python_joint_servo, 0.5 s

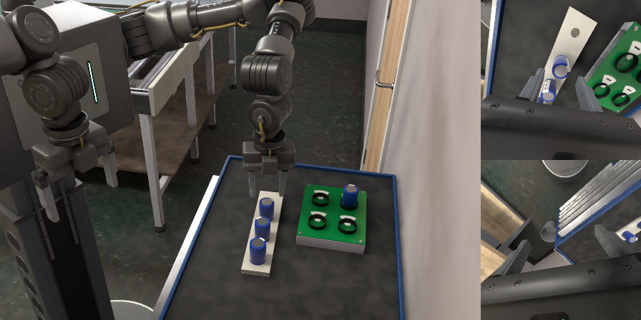R joints 125 22 -91 132 -76 31 -156, 366 -127 263, 0 0 -100, 0 100 0, 110. L joints 109 35 -117 115 -69 8 119, 479 253 98, 0 0 -100, 75 66 0, 54. Torso joints 840. Base. Camera 999 -460 799, -53 63 -57, 77 64 -1
right.servo_j([2.176, 0.380, -1.595, 2.308, -1.318, 0.546, -2.719])
right.gripper.move(0.110)
left.servo_j([1.911, 0.609, -2.047, 2.008, -1.205, 0.139, 2.075])
left.gripper.move(0.054)
torso.move(0.840)
base.move(0.000, 0.000, 0.000)

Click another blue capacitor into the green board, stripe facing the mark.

right.servo_j([2.175, 0.379, -1.596, 2.306, -1.318, 0.546, -2.720])
left.servo_j([1.863, 0.606, -2.059, 1.995, -1.186, 0.092, 2.062])
